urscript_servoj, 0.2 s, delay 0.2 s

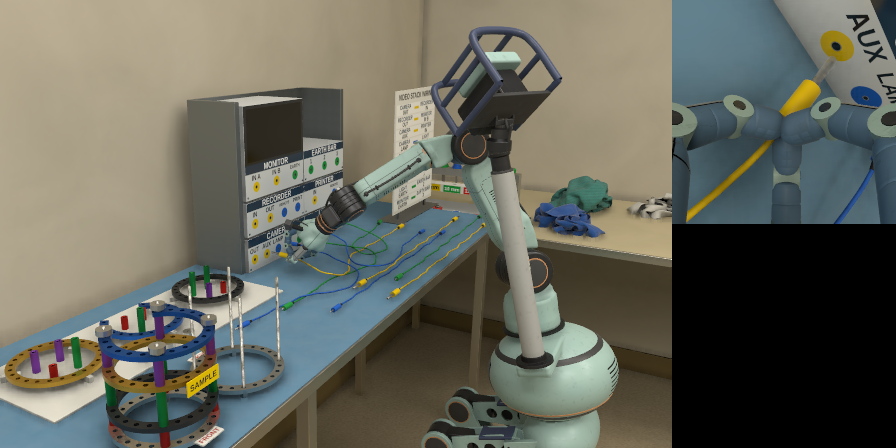R joints -42 9 100 -67 39 150, 553 289 38, 73 -1 -69, 28 -91 30, 1, tips 0 -9 133, 5 3 130, -8 7 133. Torso joints 34. Base. Camera -363 1648 606, 47 -84 -28, -87 -49 0
servoj([-0.7248, 0.1652, 1.7395, -1.1607, 0.6862, 2.6186])
rq_move(254)
set_thumb([0.000, -0.009, 0.133])
set_index([0.005, 0.003, 0.130])
set_middle([-0.008, 0.007, 0.133])
set_torso([0.034])
set_base([0.000, 0.000, 0.0000])

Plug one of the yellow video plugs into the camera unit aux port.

servoj([-0.7110, 0.1883, 1.7215, -1.1719, 0.6764, 2.6267])
rq_move(255)
set_thumb([0.000, -0.001, 0.128])
set_index([-0.002, -0.001, 0.125])
set_middle([0.002, -0.001, 0.124])
set_base([0.000, 0.000, 0.0001])
